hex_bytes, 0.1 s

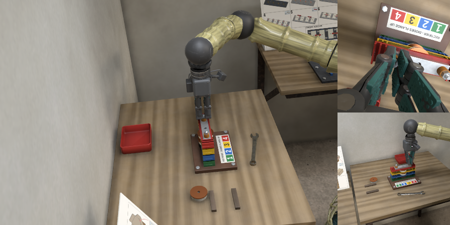R 30 811 1171, -1 100 -1, 0 -1 -100, 7. Camera 951, -6 56 83, 99 11 0

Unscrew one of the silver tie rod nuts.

8008008007FF7FE582FF3
